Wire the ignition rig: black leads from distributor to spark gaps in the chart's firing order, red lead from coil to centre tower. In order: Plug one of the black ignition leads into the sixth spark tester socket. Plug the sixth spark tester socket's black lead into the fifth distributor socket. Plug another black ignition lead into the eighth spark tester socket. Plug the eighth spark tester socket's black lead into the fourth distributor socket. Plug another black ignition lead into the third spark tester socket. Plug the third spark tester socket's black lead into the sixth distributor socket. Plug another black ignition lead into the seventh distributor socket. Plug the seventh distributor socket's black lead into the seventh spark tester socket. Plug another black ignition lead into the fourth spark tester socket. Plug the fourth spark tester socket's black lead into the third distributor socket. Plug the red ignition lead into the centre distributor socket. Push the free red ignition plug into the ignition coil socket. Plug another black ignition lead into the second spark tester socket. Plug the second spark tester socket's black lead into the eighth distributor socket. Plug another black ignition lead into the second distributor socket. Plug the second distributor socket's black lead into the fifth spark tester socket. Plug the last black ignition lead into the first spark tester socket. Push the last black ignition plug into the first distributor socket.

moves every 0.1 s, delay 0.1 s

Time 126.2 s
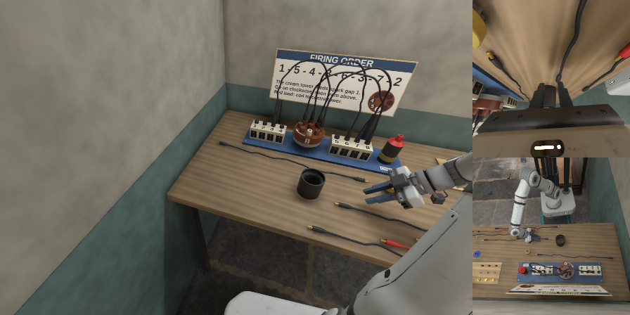C543 R602639349433571522476507403025e588536291

R497502491495508511500
R499501496498504505500
R499500499
hold
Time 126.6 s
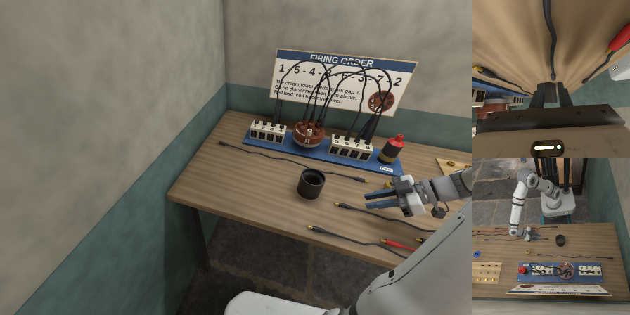C543 R601639347428565524468500405025e590537291

hold
R482511503500500501500
R465521506
R465522508
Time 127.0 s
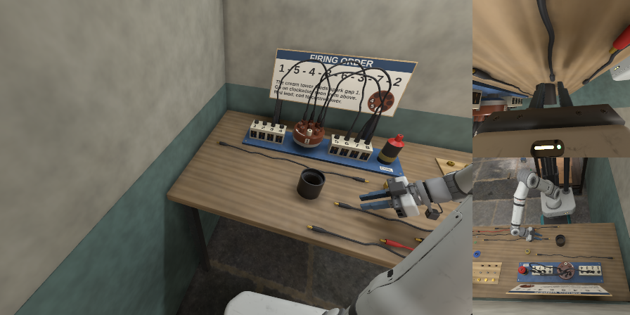C543 R593644348427564524468499405025e589537293

R477516506
R488511504
R495507502
R498504500
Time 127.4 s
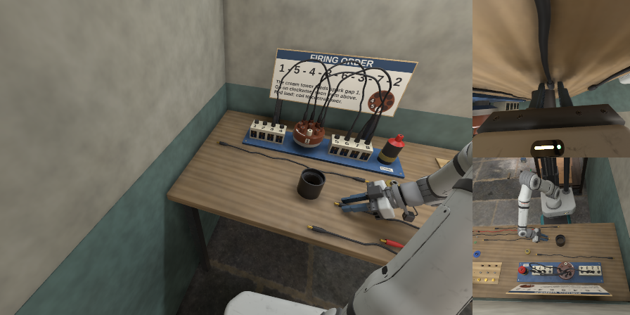C543 R587649350428565524468500405025e588538296

hold
R499503500500500500475
hold
hold
hold
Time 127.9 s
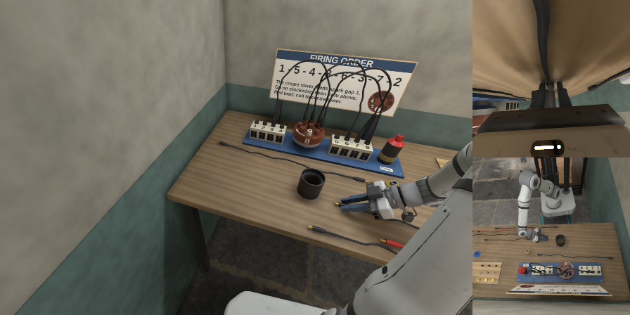C543 R587649350427564525468500405018e588538296

hold
hold
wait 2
R500491500
R498479500
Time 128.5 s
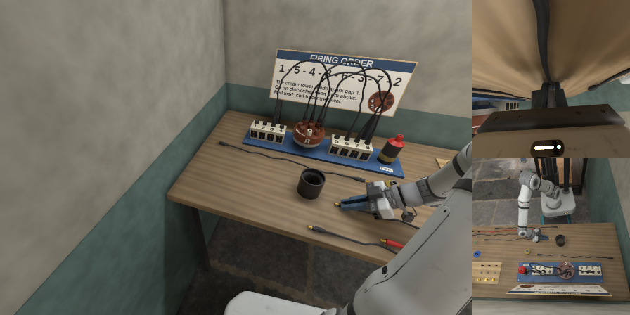C543 R587648350427564525468500405013e587537295

R489469498
R479467497
R470466497
R464465495
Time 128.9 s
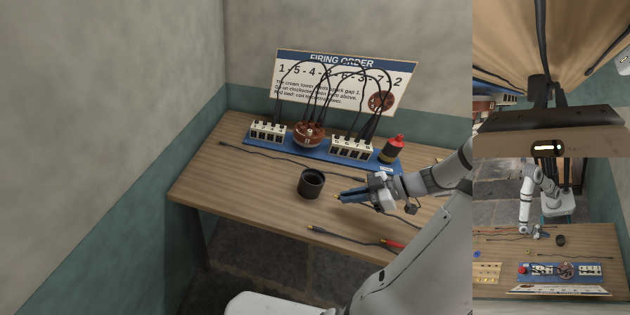C543 R578634349428565525468500405013e576529288

R461465494
R459467494500500500500
R458470495502496495500
R458473494505491489500
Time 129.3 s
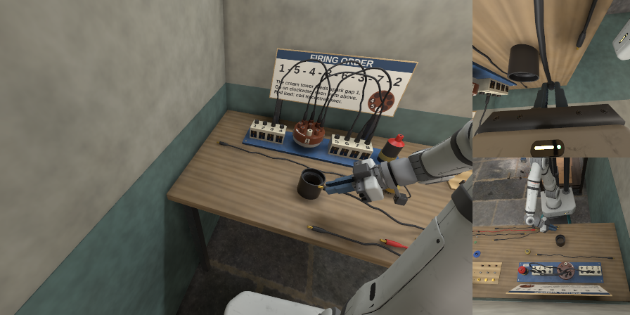C543 R561620346429567524470502405013e559521275

R457476494507489487500
R457478495507489487500
R458481496507489487500
R459483497507489487500
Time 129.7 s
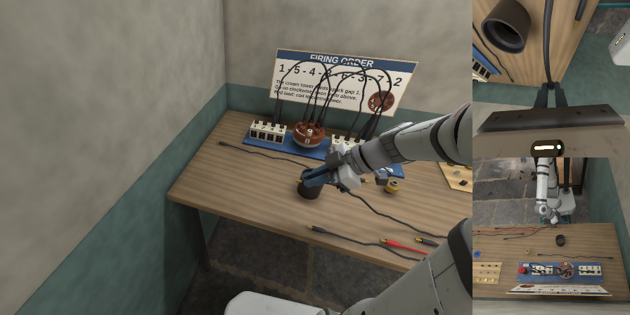C543 R542611344441578520488517402013e545518258

R461486499507490487500
R464488502507490487500
R467491505507489487500
R471493509506489487500
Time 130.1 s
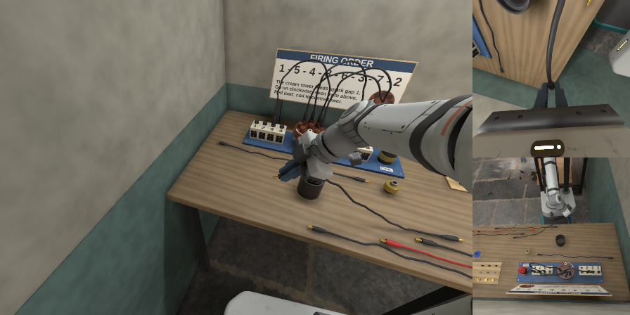C543 R526605344454586521508527404013e542518248

R477495514506489487500
R483497518507489487500
R490500524507490487500
R496502529507490486500
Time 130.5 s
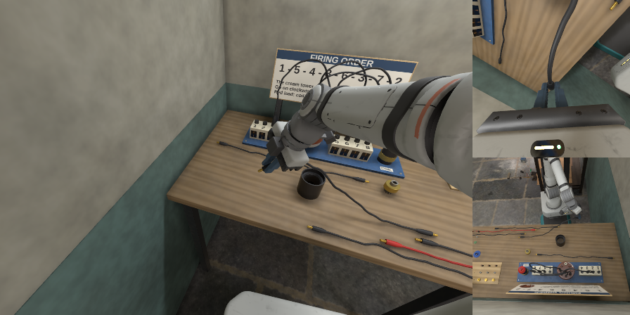C543 R518604350467592523527532409013e543518249

R502504534507489486500
R506505538507489487500
R511507541507490487500
R514508544507490486500
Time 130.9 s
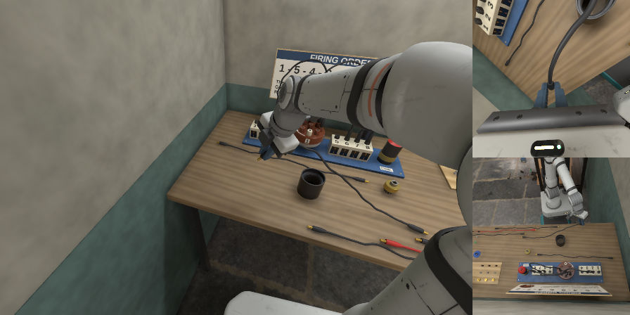C543 R519606366482594528548533419013e542518261

R516508546507489486500
R518509548507489486500
R520510549507490486500
R521510550507490486500
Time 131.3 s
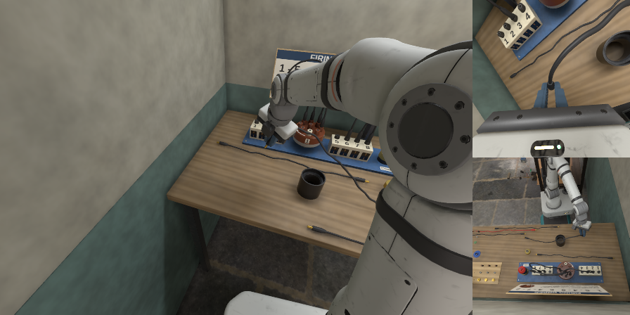C543 R527611389498593537569528433013e540521282

R521510551507490486500
R522510551507489486500
R522510551508489486500
R522510550508490486500
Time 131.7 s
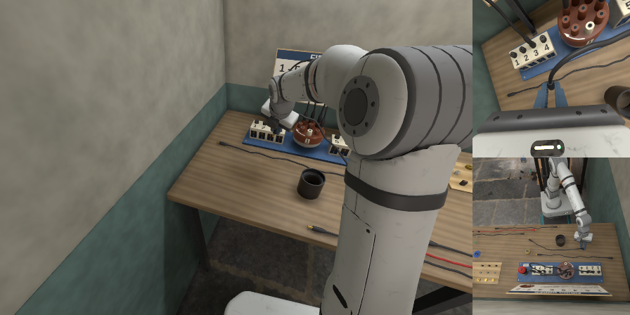C543 R536615411510588547583519448013e539528298

R521509550507490486500
R520509549507489486500
R519509546507489486500
R517508539507490487500
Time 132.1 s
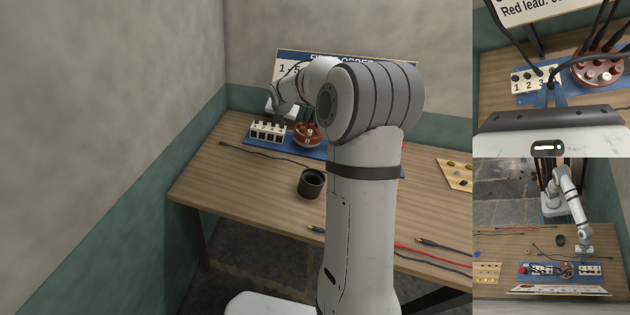C543 R544620432518580557593505464013e539536313

R511504523505494492500
hold
R501498500
hold
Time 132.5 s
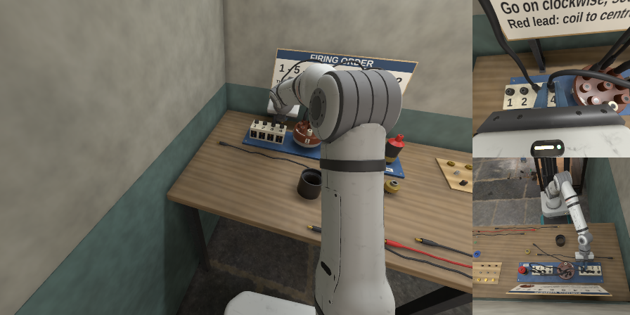C543 R547620438521576562595500469013e540539317

hold
hold
hold
hold
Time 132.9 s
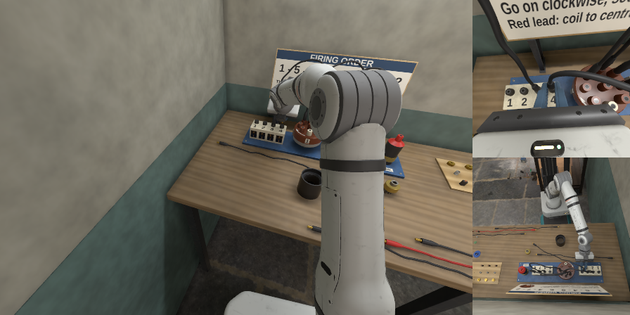C543 R547621438521576562595500469013e540539317

hold
R501504500
R501509501501500500500
R501512501
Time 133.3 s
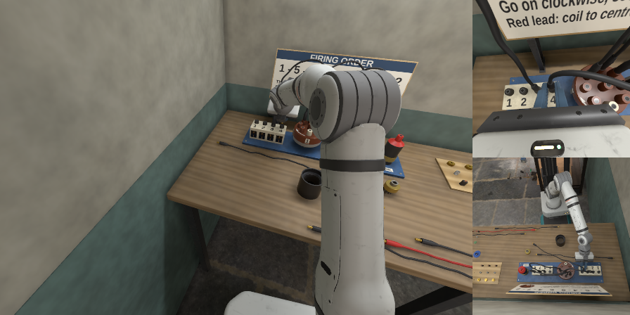C543 R547623439521575562595500469013e540540317

R500512500
R500507499
hold
hold
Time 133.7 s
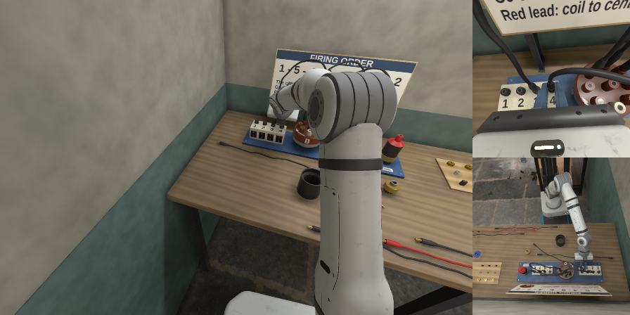C543 R547625439521575563595500469013e540540318

hold
hold
R500512501
R501520502
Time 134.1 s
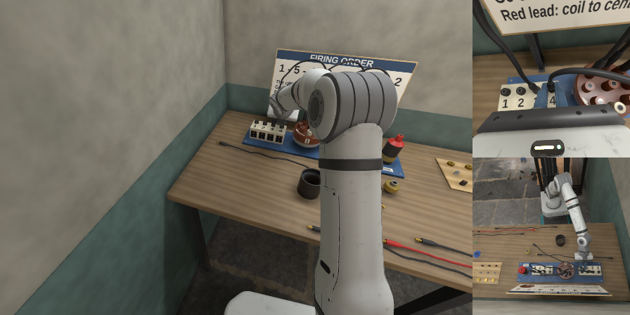C543 R547625439521575563595500469013e540540318

R501524504
R501527504
R502527504
R501523503
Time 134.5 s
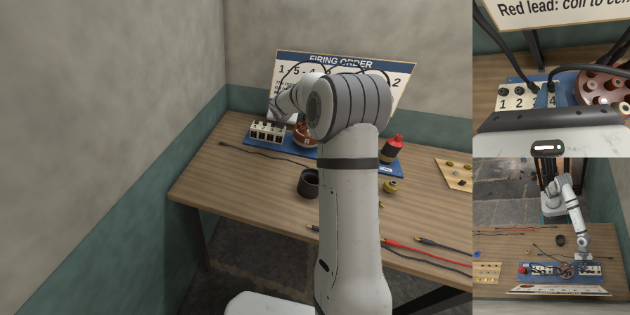C543 R548628440521573565595501469013e540542321

R500510501
R499499498
R499497498
hold
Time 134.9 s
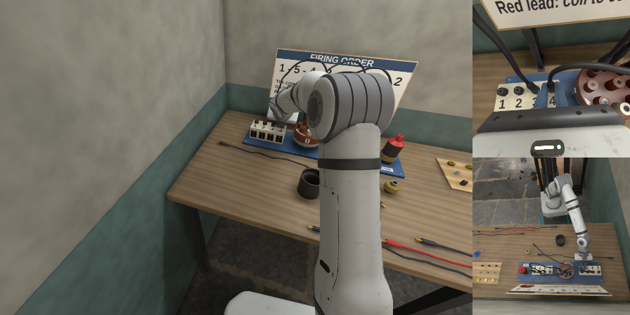C543 R547628439521575563595500469013e540541319

hold
R499497498500500500510
R499497498500500500506
hold
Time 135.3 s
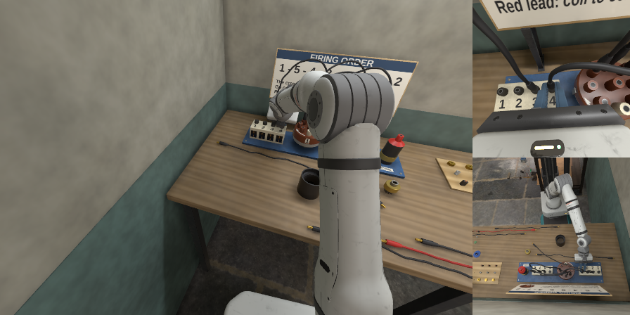C543 R547627439521575563595500469019e540541319

hold
R500499498
R497492490
R495484481499500500506
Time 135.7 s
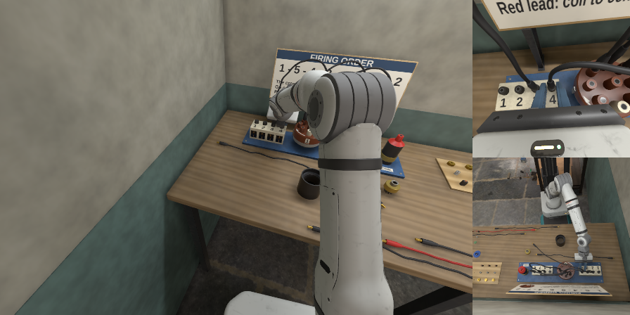C543 R547627438521575563595500469019e540541318

R498485473493497499500
R504491467486494498500
R510494465483492498500
R514496464483491499500
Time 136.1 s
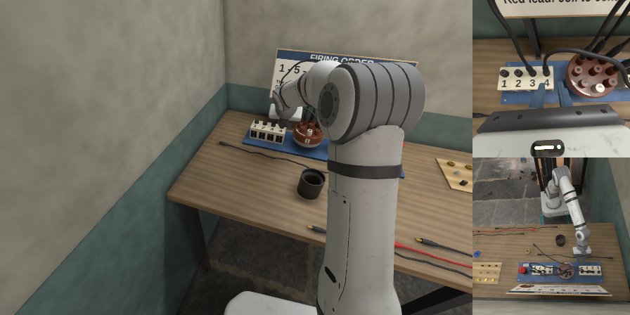C543 R548621424518584551597493476025e541533309

R518497463483492499500
R522498463483492498500
R525499464483492498500
R527500464483492498500
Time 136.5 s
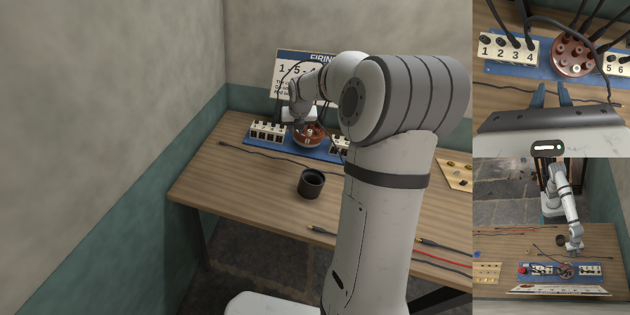C543 R556620410515593534599488489025e544531304

R529500464483492498500
R530500464483492497500
R531501465483492497500
R531502466483493498500
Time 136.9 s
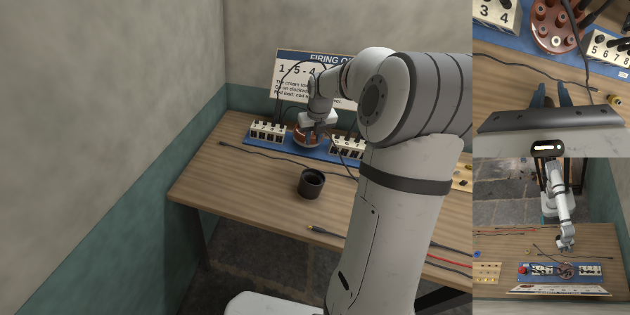C543 R568620394516598512598484505025e548529301

R532502468483493498500
R533503469483492497500
R533505471483492497500
R533507474483492498500
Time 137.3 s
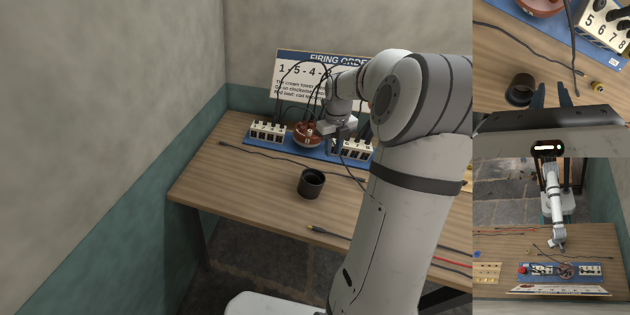C543 R582621381519598490596484521025e553530301

R534510477483492498500
R534512480483492497500
R532515484484492497500
R530517487484493497500
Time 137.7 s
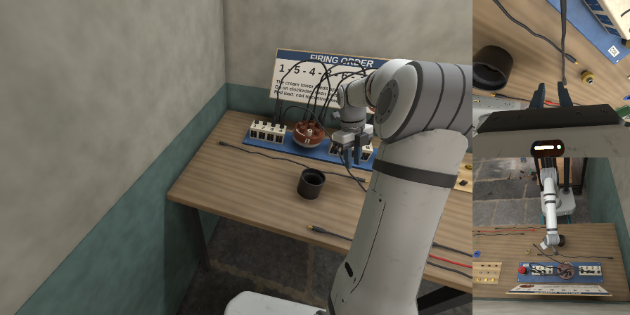C543 R599627370525591466592489538025e560535309

R528520489483493498500
R525522491483492498500
R521524493484491497500
R515522494485492497500
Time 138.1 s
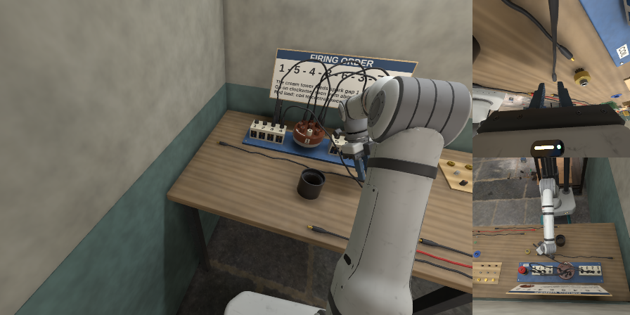C543 R610636366533579448586497551025e565545319

R507514497491496499500
R502505499497499500500
hold
hold
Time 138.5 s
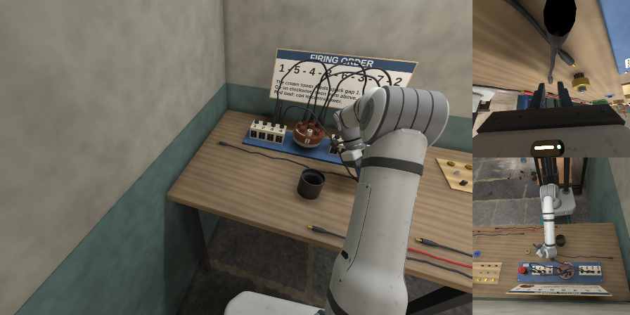C543 R612640366536574443584500554025e566548323

R509511483498503498500
R517521467496505497500
R516522469497504499500
R509515481
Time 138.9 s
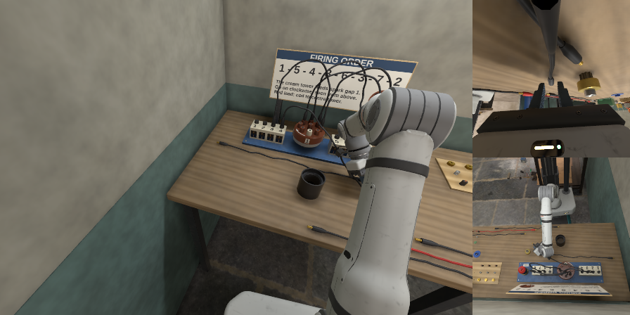C543 R617647356535571439587500550025e570549322

R504509491
R503506496
R501503499
R500501499
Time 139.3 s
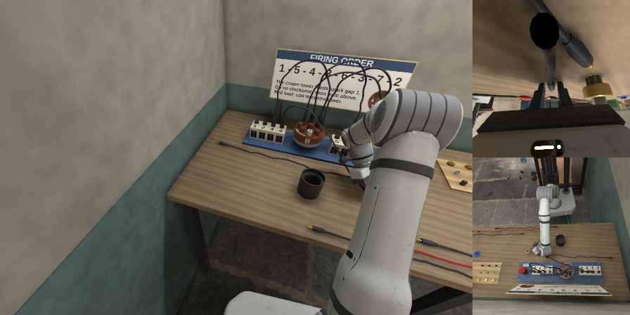C543 R618649353535571439587500550025e571549322

R500501499500500500475
hold
hold
hold
hold
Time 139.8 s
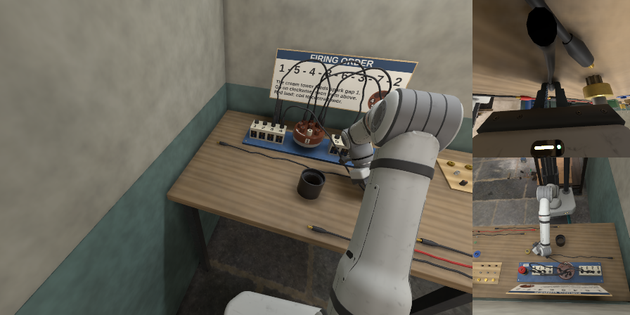C543 R618649353535571439587500550013e571549322

hold
hold
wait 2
R499491501507503500500
R498481503514506501500
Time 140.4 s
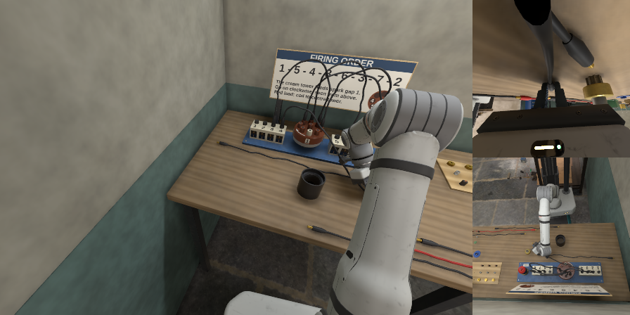C543 R618649353535571439587500549013e571547320

R493475509517508502500
R488478516517508502500
R484480523517507502500
R481480526517507502500
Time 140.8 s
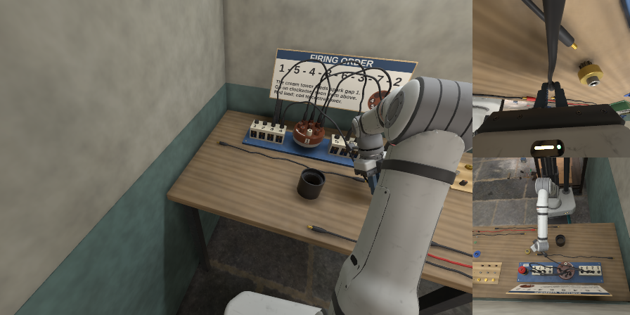C543 R615641357528584453592492539013e569540313

R479481530517508502500
R477483532517507502500
R476483534517507501500
R475483535517507501500
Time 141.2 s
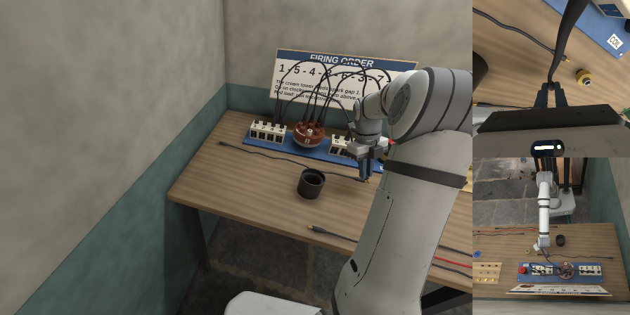C543 R605632371521595476596485524013e563535307

R475483536517507502500
R475483536517507502500
R474483537517507502500
R474483537517508502500
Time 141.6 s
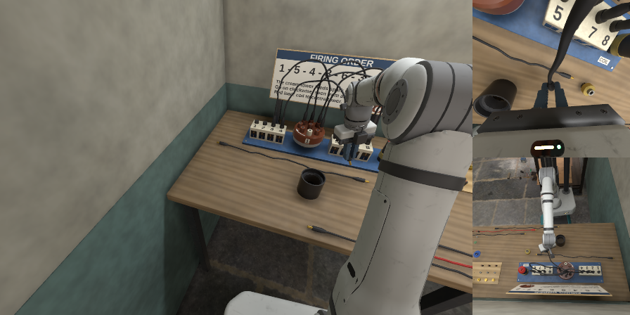C543 R594624387517599499598483509013e558532305

R474484537517508502500
R475484537517507501500
R475485537517507501500
R475486536517507502500
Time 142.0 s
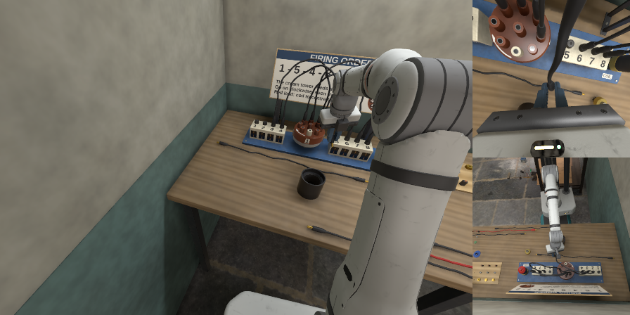C543 R582617403516596521599485494013e554532305

R476488535517507502500
R477490535517507501500
R477493534517507501500
R479496533517507502500
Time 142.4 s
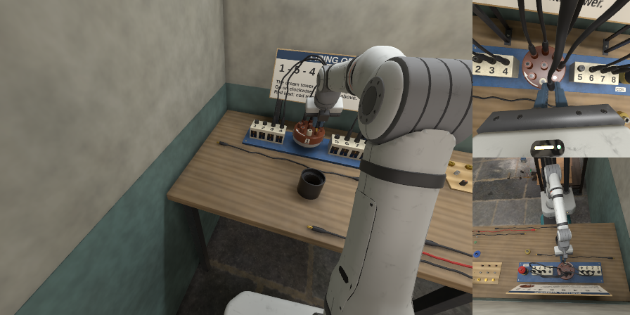C543 R573613417517590540598490481013e551532306

R482500529518507502500
R484502525516506501500
R490501515510504501500
hold
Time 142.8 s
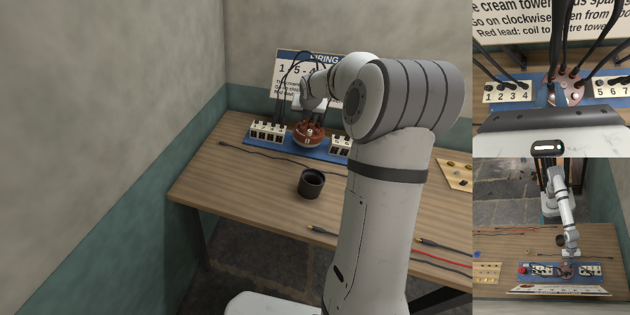C543 R564613431520577561595499469012e547533309

hold
hold
hold
hold
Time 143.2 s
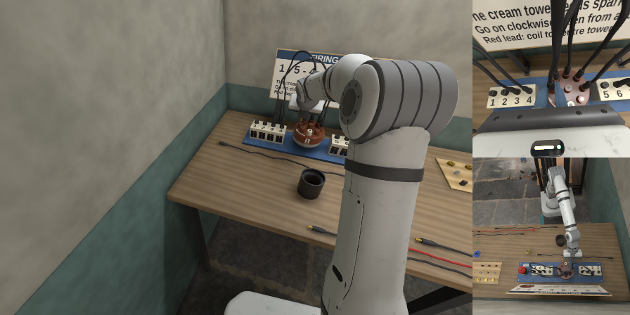C543 R564612431520576562595500468012e547533308

R500499499
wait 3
R501505500501500499500
R501509501
R500512501501500500500
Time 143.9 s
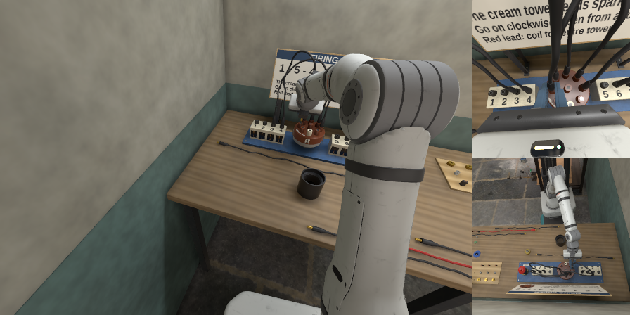C543 R564614431521575562595500468012e547534309

R500512501
R500508500
hold
hold
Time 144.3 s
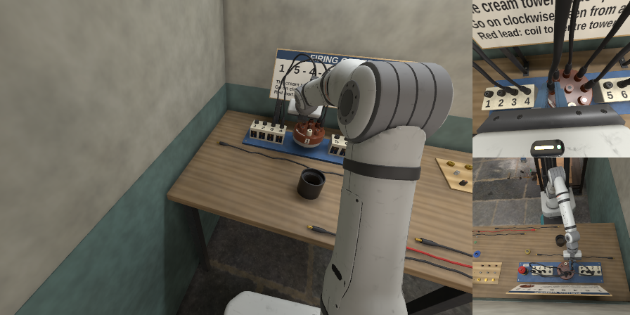C543 R564617432521574564595500468012e547534310

hold
R500512500
R501520501
R501524502
R502527503
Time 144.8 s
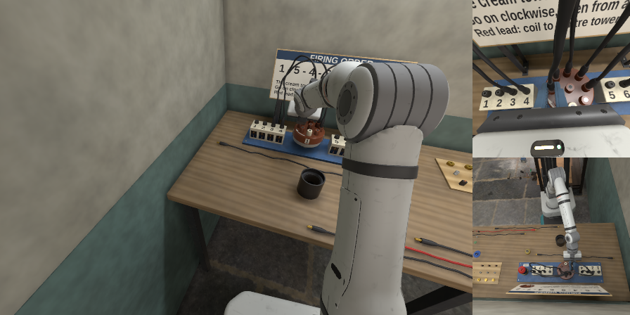C543 R564618432521573564595500469013e547535312

R502527503
R502523503
R501511501
R500500498
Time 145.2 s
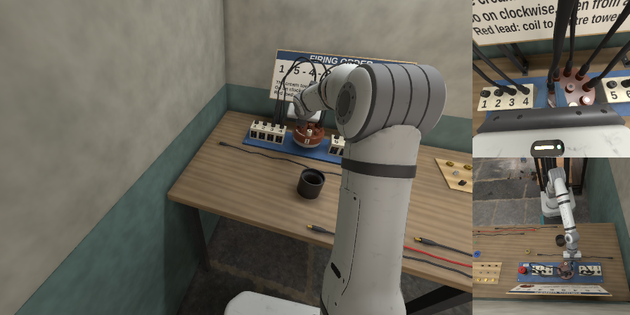C543 R564620433521573566595501469013e547535312

R500498498
hold
R500497498
hold
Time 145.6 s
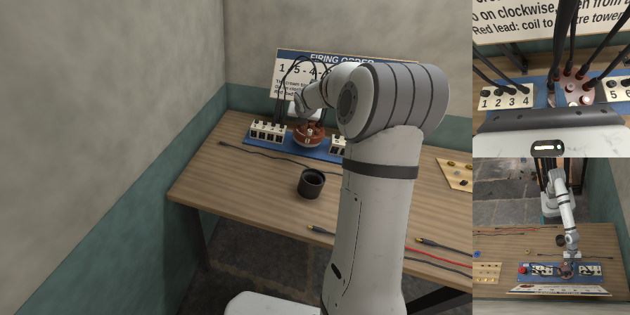C543 R564619432521574564595501468012e547535311

R500497498499500500510
R500497498499500500506
hold
hold
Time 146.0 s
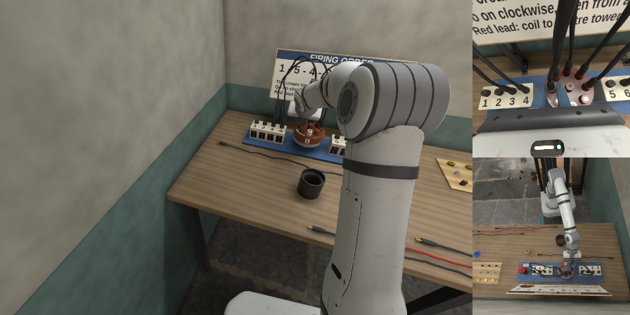C543 R564619431521575563595501468018e547535310

R499499498
R496492490
R495486481500501500506
R498488474497504505500
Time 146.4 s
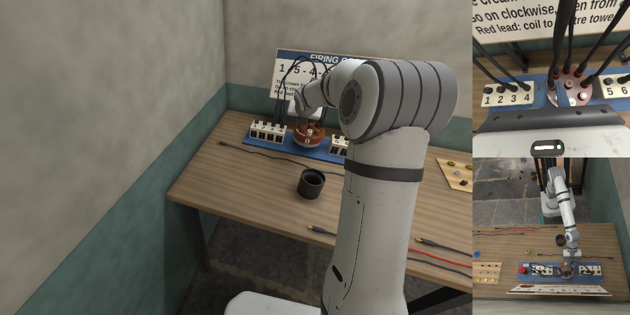C543 R563616427521575563595500468021e546532306

R504494470494508511500
R509500468493510514500
R512502466493511514500
R515505465493511514500
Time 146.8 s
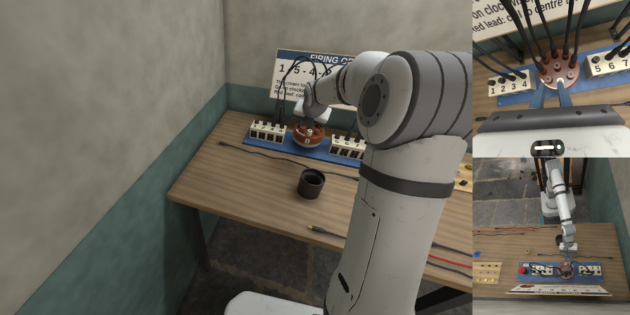C543 R566614413514584553588514454024e548527298

R517507464493510514500
R519508463493510514500
R519509463493511513500
R520510463493511513500
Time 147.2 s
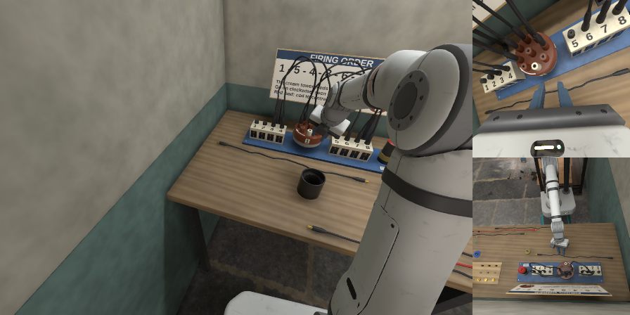C543 R574618397504590543575525439024e552525291

R520510462493510514500
R521510462493510514500
R521510462492511513500
R521511462492511513500
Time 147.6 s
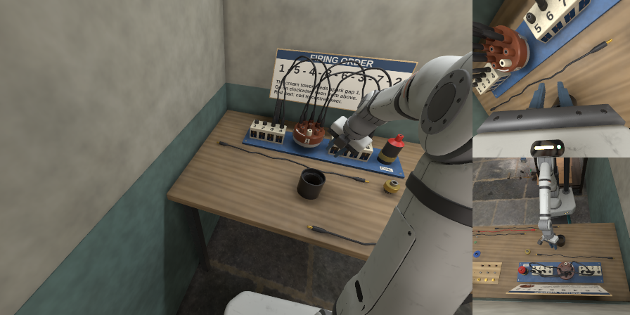C543 R584622381491594533558532426024e557524286

R521510462493510514500
R521510462493510514500
R521510463493510513500
R521510463493511513500
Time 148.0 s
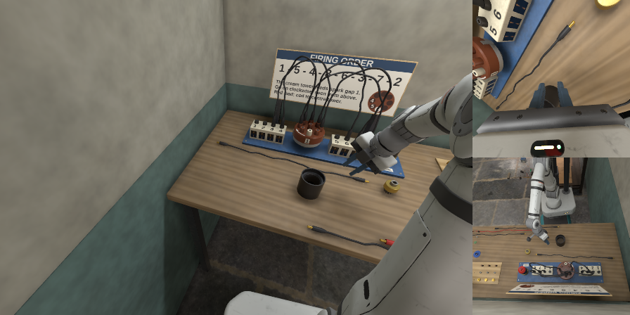C543 R593627365476593526539534415024e563524283

R521510463492511514500
R521510463492510514500
R521510463493510513500
R521509463493511513500
